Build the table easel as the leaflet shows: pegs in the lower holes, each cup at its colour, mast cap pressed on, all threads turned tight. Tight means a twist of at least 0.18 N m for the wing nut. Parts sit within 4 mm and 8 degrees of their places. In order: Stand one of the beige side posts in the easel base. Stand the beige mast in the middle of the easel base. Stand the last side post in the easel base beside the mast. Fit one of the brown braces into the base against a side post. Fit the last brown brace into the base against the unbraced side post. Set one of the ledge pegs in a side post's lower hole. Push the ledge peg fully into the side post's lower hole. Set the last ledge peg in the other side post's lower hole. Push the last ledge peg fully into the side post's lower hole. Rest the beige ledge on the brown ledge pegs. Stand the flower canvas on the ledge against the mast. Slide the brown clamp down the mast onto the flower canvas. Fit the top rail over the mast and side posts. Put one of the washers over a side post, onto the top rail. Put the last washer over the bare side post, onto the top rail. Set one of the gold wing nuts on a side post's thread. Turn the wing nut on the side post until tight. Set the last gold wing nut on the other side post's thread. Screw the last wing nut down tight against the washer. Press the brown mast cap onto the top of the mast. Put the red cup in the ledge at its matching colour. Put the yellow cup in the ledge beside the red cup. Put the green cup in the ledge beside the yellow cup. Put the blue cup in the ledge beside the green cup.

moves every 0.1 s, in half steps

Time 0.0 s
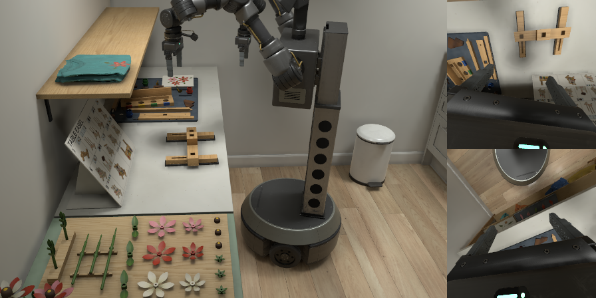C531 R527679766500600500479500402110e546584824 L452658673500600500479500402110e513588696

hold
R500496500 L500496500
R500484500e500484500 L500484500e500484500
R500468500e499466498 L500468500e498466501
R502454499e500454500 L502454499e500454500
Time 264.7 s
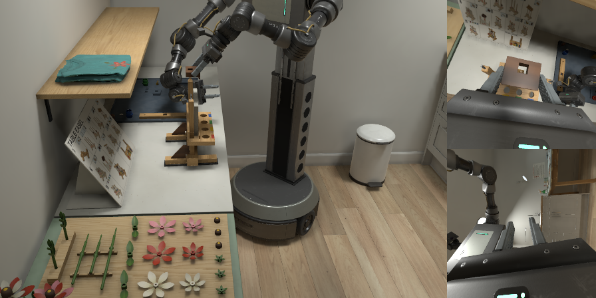C531 R497696712590478463516597480031e451658783 L473649648435576494490500600069e573619643

L501512502e508494494
L500512500e508494494
L500510500e506494495
L500510500e511498494
L501510502e508500497
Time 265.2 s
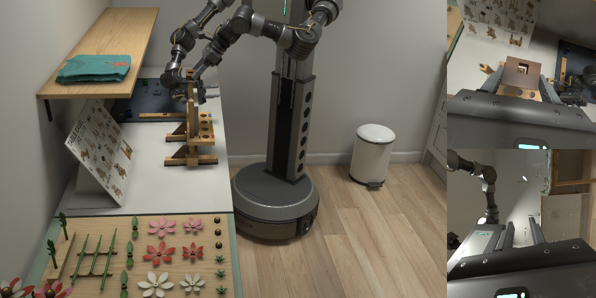C531 R497696712590478463516597480031e451658783 L473653648435576494490500600069e574618642

L500510500
L500512500
L500512500
L501510502
L501510502
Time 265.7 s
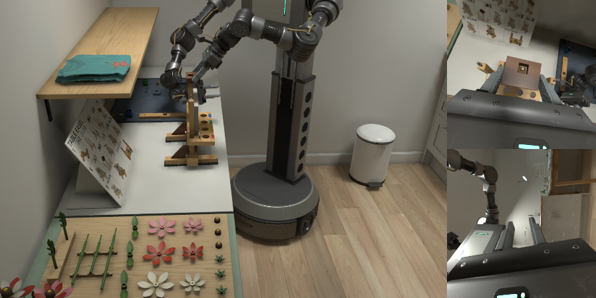C531 R497696712590478463516597480031e451658783 L473656649435576494490500600069e575619642

L500510500
L502512499
L502510499
L500506500
L501502502
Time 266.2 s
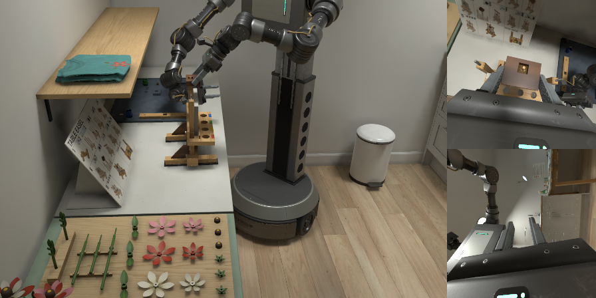C531 R497696712590478463516597480031e451658783 L473658648435576494490500600069e576621642

L501500502
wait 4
L502500499
hold
hold
L503504500
L503510500
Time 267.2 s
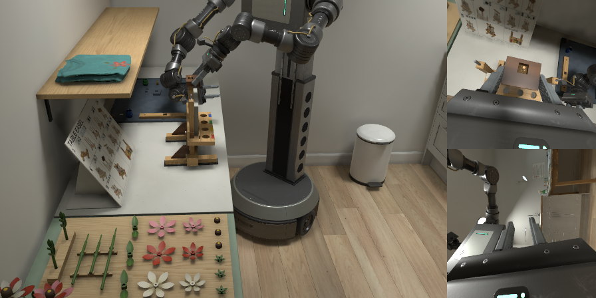C531 R497696712590478463516597480031e451658783 L473658648435576494490500600069e576621642

L503522500
L503532500
L502540499
L502542499
L503534500
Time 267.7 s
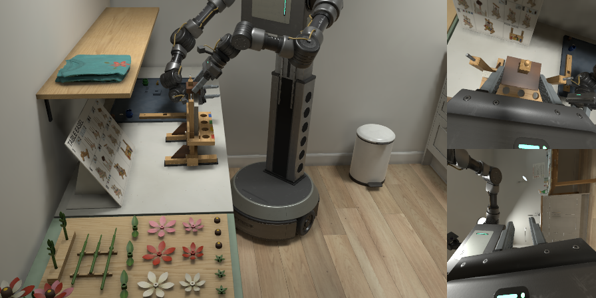C531 R497696712590478463516597480031e451658783 L473667648435576494490500600069e577626643

L503522500
L503512500
L503504500
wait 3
L503500500
L503502500
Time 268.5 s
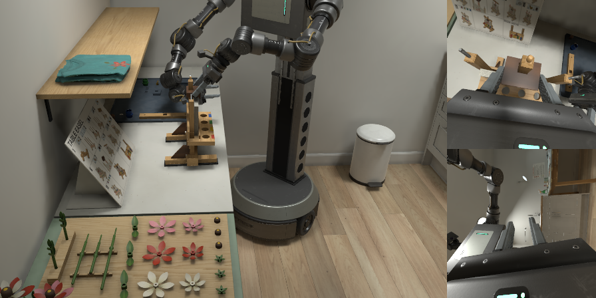C531 R497696712590478463516597480031e451658783 L473670648435576494490500600069e578628644

L503506500
L503508500
L503510500
L503512500
L503512500
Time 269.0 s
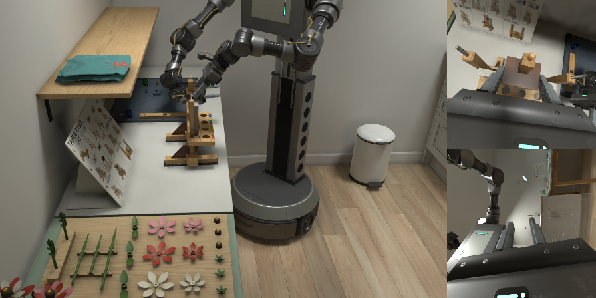C531 R497696712590478463516597480031e451658783 L472672648435576494490500600069e578629644

L503512500
L503512500
L503512500
L503500500
hold
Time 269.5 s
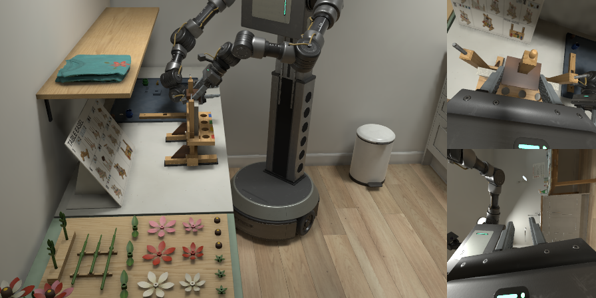C531 R497696712590478463516597480031e451658783 L473673648434575494490500600069e579630644

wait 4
L503500500
hold
hold
L503498500
hold
L501498502
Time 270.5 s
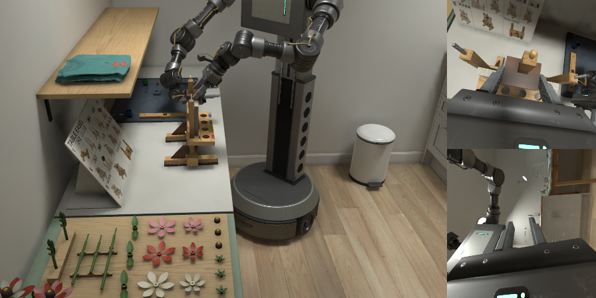C531 R497696712590478463516597480031e451658783 L472673648435576494490500600069e578630644

hold
L501498502499502498500
hold
hold
L501498502500500500513
hold
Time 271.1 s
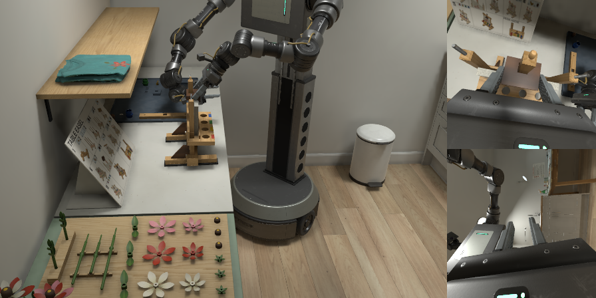C531 R497696712590478463516597480031e451658783 L472673648435576494491500600069e578629644

hold
hold
R500500500500500500517
R497504500502504503500 L500494500
R493508500506508508500 L500484500
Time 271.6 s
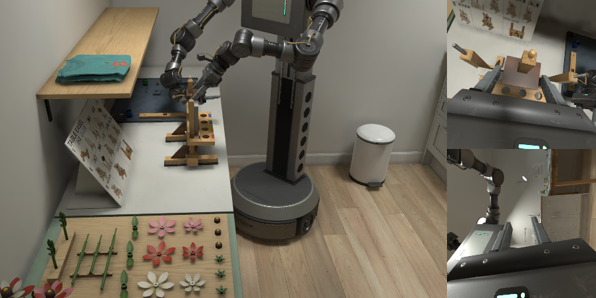C531 R497696712590479462515597480048e451658784 L473673648435576494491500600082e578629644

R484514502512516516500 L500470500
R475520504517524522500 L500460500
R466528505522530529500 L501464502
R461532505527534532500 L501474502
R457534503528538534500 L500488500
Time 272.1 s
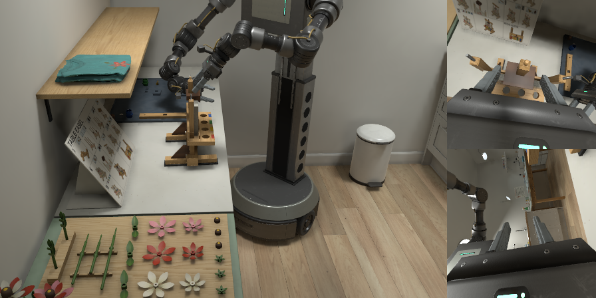C531 R490702713581505442491600496048e452664807 L473665649435576494491501600082e577625643

R455534504527538535500
R455532507527538535500
R453532508528538537500
R453532508529538535500
R451532505529538535500
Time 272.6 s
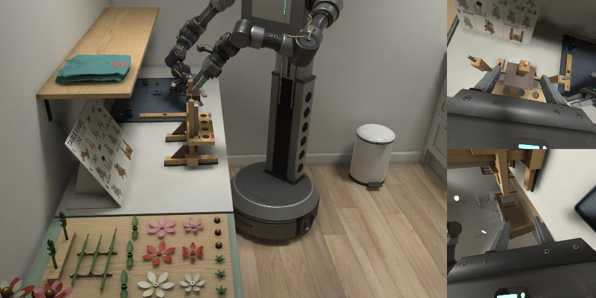C531 R478710714550544425465589529048e454664826 L472664648435576494491500600082e577624643

R447532503529536535500
R442532499529536535500
R438530494529536535500
R434528492531536534500
R433526491533534533500
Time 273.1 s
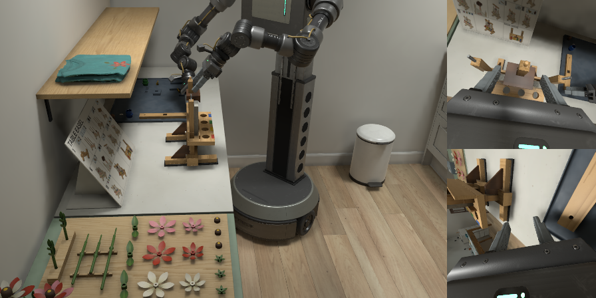C531 R462718714507573432456564563048e454665825 L473665648435576494491500600082e577624643

R430524493534534535500
R430520500534534532500
R430518510536534528500
R428514524539536521500
R429510539539538518500e522516423
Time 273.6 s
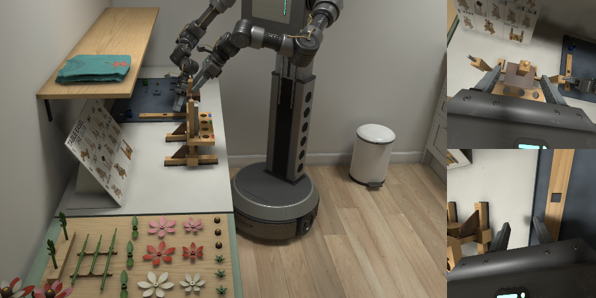C531 R444723716470587461468529590048e454666808 L473665648435576494491500600082e577624643

R430504550538538514500e544528422
R437502553536536508500e565540418
R453500543528528504500e572538433
R475504534521518501500e563532457
R490504520e537518479
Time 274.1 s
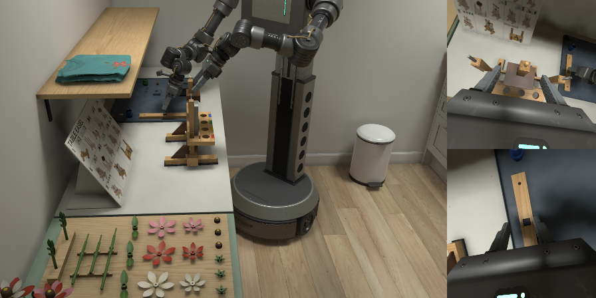C531 R430723726458590493492504600048e468674792 L472665648435576494491500600082e577624643

Re515506494
R500502503
L500498500
R502498499
R503486498
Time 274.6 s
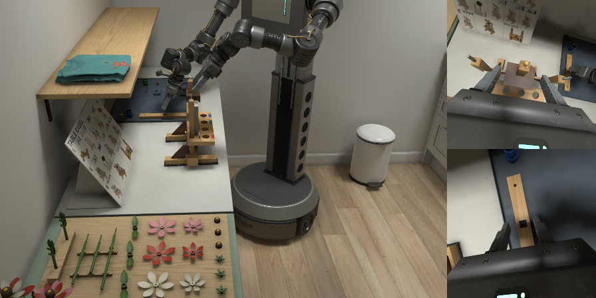C531 R429724728457590497494500600048e470675791 L473664648435576494491500600082e577624643

R502472499
R502448499e585528456
R501438502e584524459
R502488503503502500500e516510511
R501544502e441492565
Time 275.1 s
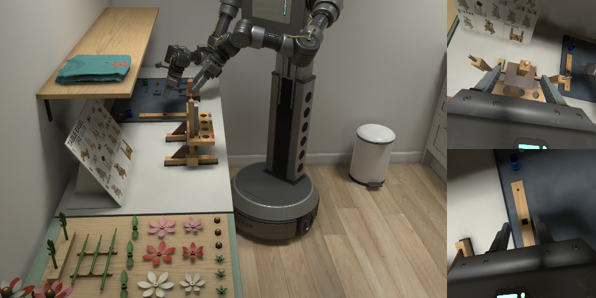C531 R430714727458591497494500600048e484680785 L473664648435576494491500600082e577624643

R496562505e428484570
R496548505e449484546
R501522502
hold
R502500499
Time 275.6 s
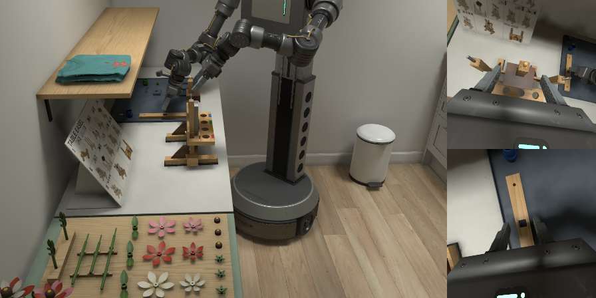C531 R430724728458591498495499600048e473678795 L472664649435576494491500600082e577624643

hold
hold
hold
hold
R503502500
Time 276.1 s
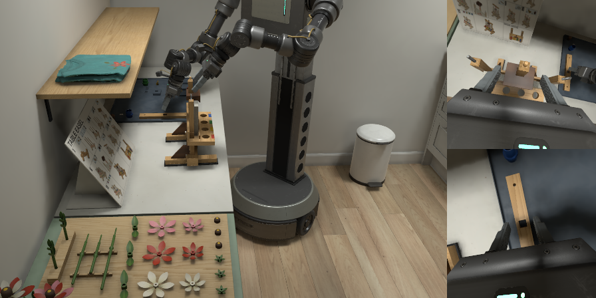C531 R429724728458591498494500600048e472678795 L472664649435576494491500600082e577624643

R503506500
R500514500
R499522498
R500530500
R501536502499498498500
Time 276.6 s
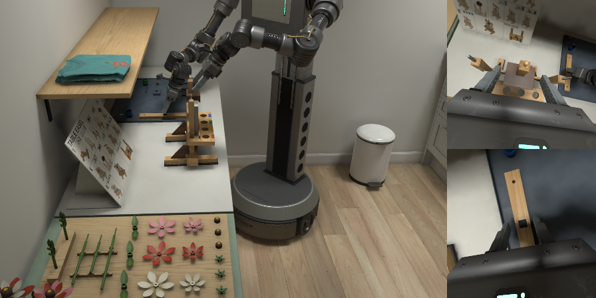C531 R430729728457590498494499600048e468675797 L473664648435576494491500600082e577624643

R500536500
R500532500
R500524500
R500514500
hold
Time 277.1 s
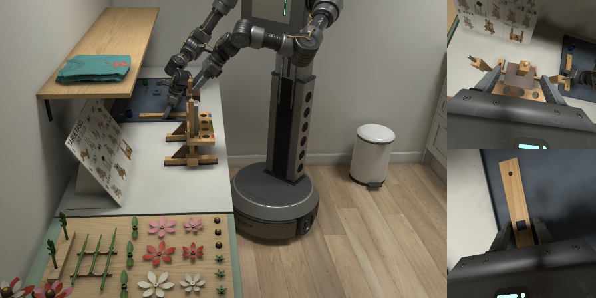C531 R429736728458591497494500600048e462672799 L473664648435576494491500600082e577624643

R501502502500500500477
hold
hold
hold
hold
hold
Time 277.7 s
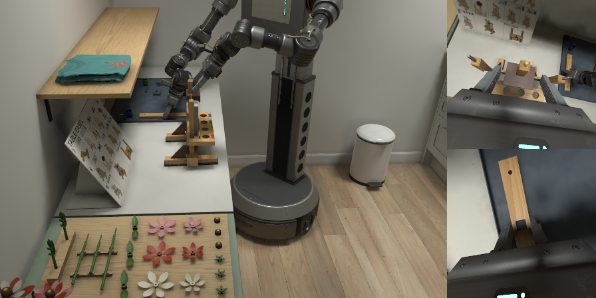C531 R430736728458591497494500600036e462672800 L473664648435576494491500600082e577624643

R500492500 L513500500501500502500
R500482500 L529502498
R502464499 L558502496502500503500
R504454499501496502500 L583502497504498502500
R506458505502488503500 L606506495505498504500
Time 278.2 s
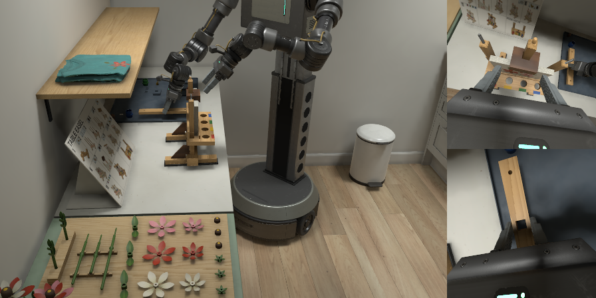C531 R430729728458591497491500600036e466675798 L486665648434575495490498599082e588627639

R510472507502476503500 L606506495505500504500
R514486499504462505500 L585506496504500502500
R516494485504452505500 L554502499503500500500
R517486462504444502500 L524502502
R517474439504442499500 L506502501
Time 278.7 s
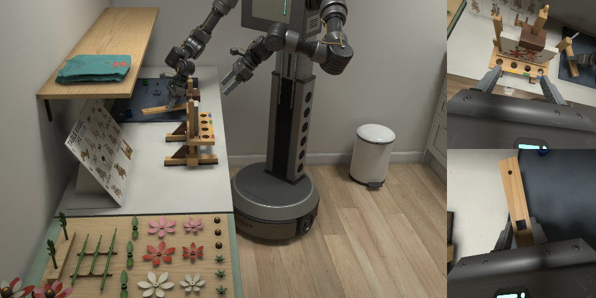C531 R434725725458589484458496591036e462672802 L502666647433574496490496599082e607629636

R519460425504442499500
R521454419504442499500
R522448420503446498500
R525440421500448497500
R528430421499454498500e468448431
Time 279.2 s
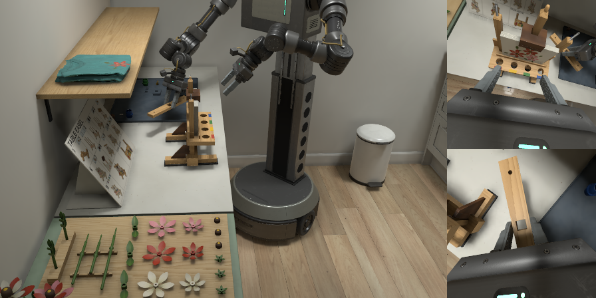C531 R440711703473590467417495555036e456664787 L502666647433574496490496599082e607629636

R529424423499462498500e456426428
R531412419498466497500e446402426
R532406420498472497500e448390429
R529400425498476497500e460388430
R524394426496476498500e468384434
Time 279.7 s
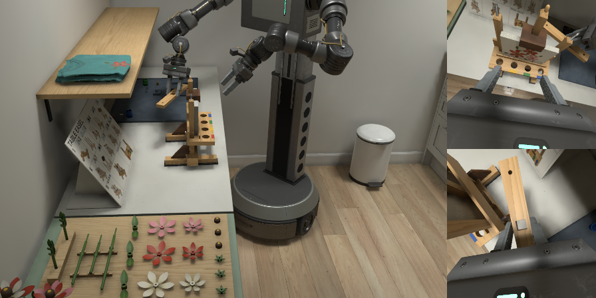C531 R448687682484590459405497530036e444640768 L502666647433574496490495599082e607629637

R520394430497478500500e474376439
R515392434497480500500e482368443
R512388433496480501500e493364448
R512390433497482502500e503364455
R519400435498482501500e518374454
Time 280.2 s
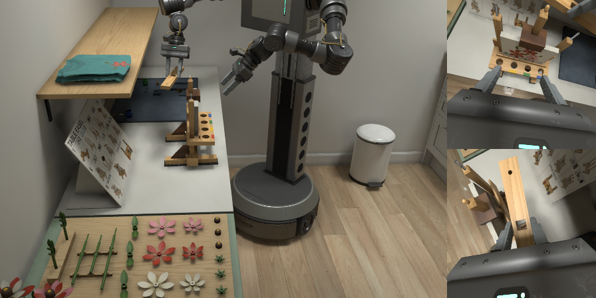C531 R451659664491589455401496512036e440606754 L502666647433574496490496599082e606629637

R533412437500480500500e534388452 Le500500500
R554438439502478499500e549416445
R571458441503476498500
R572488453503480498500
R562508466503484498500
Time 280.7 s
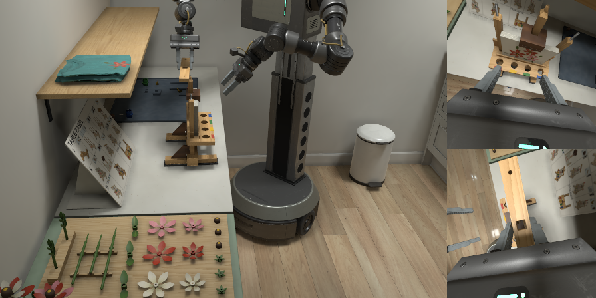C531 R465648650500590456400498494036e453587740 L502666647433574496490495599082e606629636

R539518483
R516514495502496499500
R503508500
hold
hold
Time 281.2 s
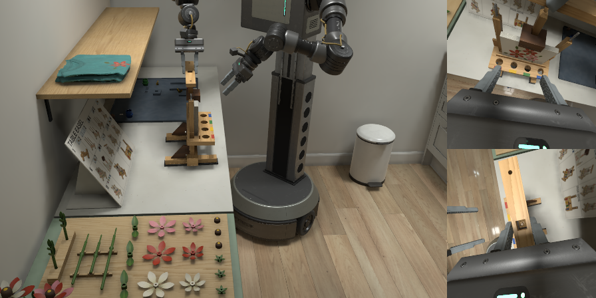C531 R470651648503591458401499490036e457588736 L502666647433574496490496599082e606629636

hold
R500502500
R498506501500502500500
R498510501
R500512503
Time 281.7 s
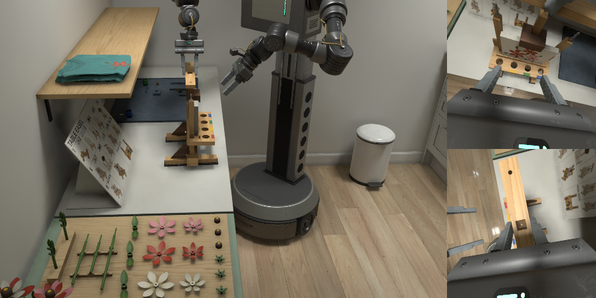C531 R470652647503591458400499491036e457589736 L502666647433574496490495599082e606629636

R501512502
R500510500
R500510500
R500510500
R501510502
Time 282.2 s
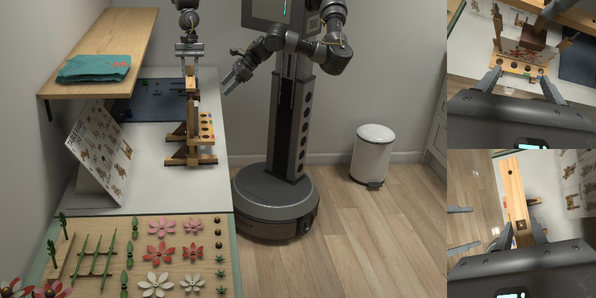C531 R470655647503591458400499491036e456591736 L502666647433574496490495599082e606629636

R501510502
R500510500
R500510500
R500510500
R501512502
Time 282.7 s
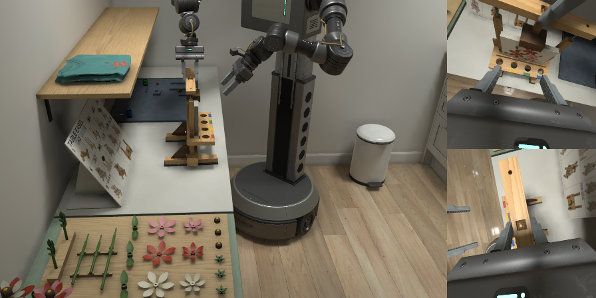C531 R470658647503591458400499491036e456593736 L502666647433574496490495599082e606629636

R498510501
R498510501
R500510500
R501512502
R501512502
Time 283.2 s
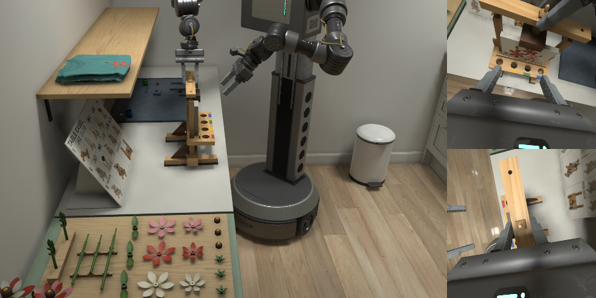C531 R470662648503591458400499491036e456595736 L502666647433574496490495599082e606629636

R500512500
R500510500
R500510500
R500510500
R501510502
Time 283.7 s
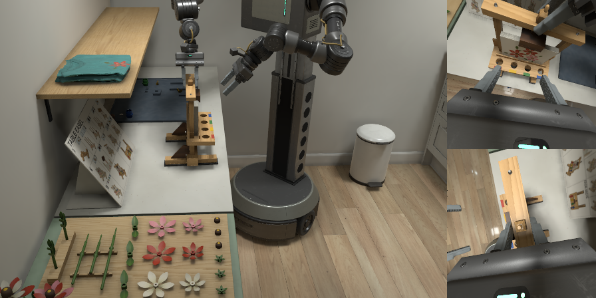C531 R470665647503591458400499491036e456597736 L502666647433574496490495599082e606629636

R501510502
R498510501
R500510500
R500510500
R501514502
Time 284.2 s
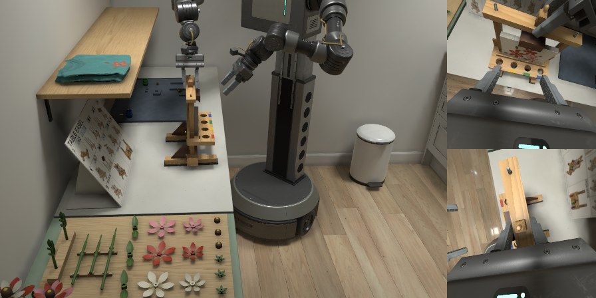C531 R470666648503591458400498491036e456598736 L502666647433574496490496599082e606629636

R500500500
hold
hold
hold
hold
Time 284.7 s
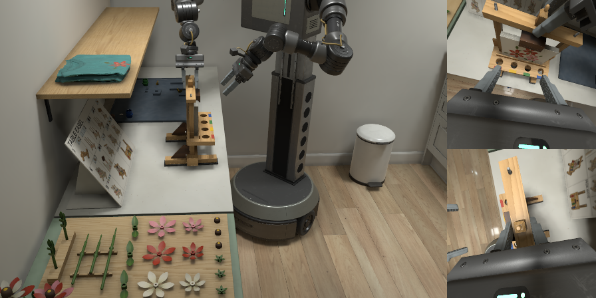C531 R470666647503591458400499491036e456598736 L502666647433574496490495599082e606630636

hold
R500500500500500500513
hold
hold
hold
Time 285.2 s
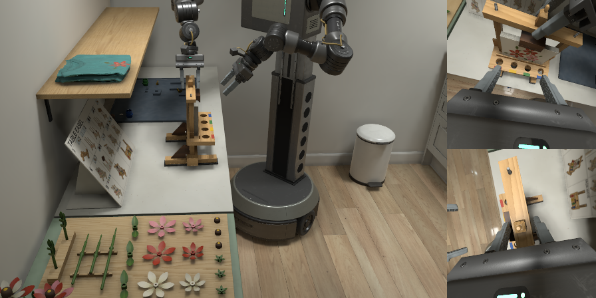C531 R470666647503591458400499491049e456598736 L502666647433574496490495599082e606629636

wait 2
R501496502
R501488502
R498476501
R500460500
R500450500
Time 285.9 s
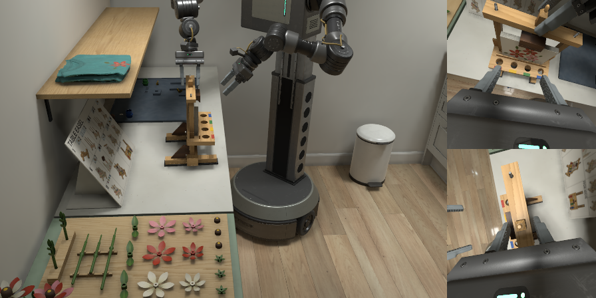C531 R470662648503591458400499491049e456595736 L502666647433574496490495599082e606629636

R503450500
R504458502498502494481
R510466500494508482500
R513468500488516471500
R516466501483522461500
